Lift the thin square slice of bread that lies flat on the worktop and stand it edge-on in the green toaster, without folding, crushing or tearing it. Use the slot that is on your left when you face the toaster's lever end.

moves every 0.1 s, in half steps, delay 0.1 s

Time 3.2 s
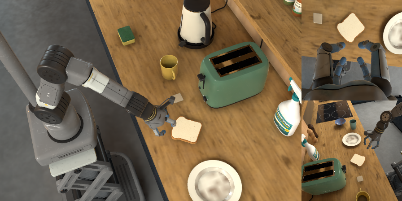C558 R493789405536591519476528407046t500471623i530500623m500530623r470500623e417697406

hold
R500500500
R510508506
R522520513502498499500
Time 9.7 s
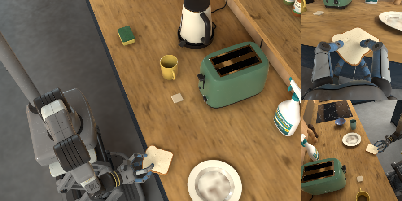C558 R472826380579533552520567428055t500466623i535500623m500535624r465500624e424739354

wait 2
Rt500505500i495500500m500495500r505500500
Rt500511502i494500502m500494502r506500502
Rt500511502i494500502m500494502r506500502
Rt500513501i494500502m500494502r506500502
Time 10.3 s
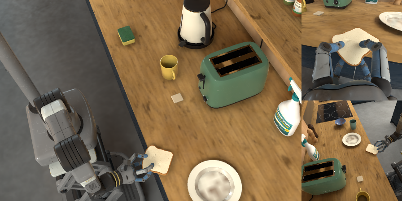C558 R472826380579533552520567428048t500470624i532500623m500532624r467500624e425739354

Rt500513498i492500501m500491500r509500500
Ri491500500m500490499r510500499
Ri490500499m500489498r511500498
Ri489500498m500490498r511500498
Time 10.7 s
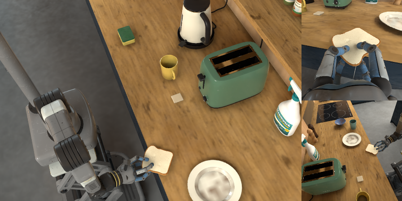C558 R472826380579533552520567428025t500485624i524500625m500523625r476500625e425739354

hold
hold
hold
hold
